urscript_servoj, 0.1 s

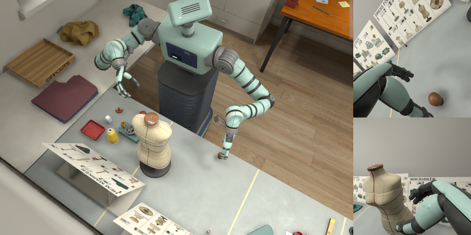R joints 74 39 -14 116 91 -101 121, 524 -28 387, 3 83 -56, 100 -3 0, 50, tips 13 8 105, 17 70 105, 3 70 105. L joints 5 61 16 128 76 -108 81, 433 422 101, -1 0 -100, -93 -38 1, 78, tips 13 6 104, 20 -85 106, 5 -84 106. Torso joints 175. Base. Camera 1044 446 1263, -48 -24 -85, -49 87 3
servoj([1.2907, 0.6805, -0.2441, 2.0287, 1.5928, -1.7559, 2.1061]) # right
rq_move(98) # right
set_thumb([0.013, 0.008, 0.105]) # right
set_index([0.017, 0.070, 0.105]) # right
set_middle([0.003, 0.070, 0.105]) # right
servoj([0.0890, 1.0572, 0.2796, 2.2423, 1.3337, -1.8787, 1.4061]) # left
rq_move(8) # left
set_thumb([0.013, 0.006, 0.104]) # left
set_index([0.020, -0.085, 0.106]) # left
set_middle([0.005, -0.084, 0.106]) # left
set_torso([0.175])
set_base([0.000, 0.000, 0.0000])

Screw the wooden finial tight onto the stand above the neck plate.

rq_move(96) # right
set_index([0.018, 0.070, 0.105]) # right
rq_move(0) # left
set_thumb([0.013, 0.011, 0.103]) # left
set_index([0.020, -0.089, 0.105]) # left
set_middle([0.006, -0.089, 0.105]) # left
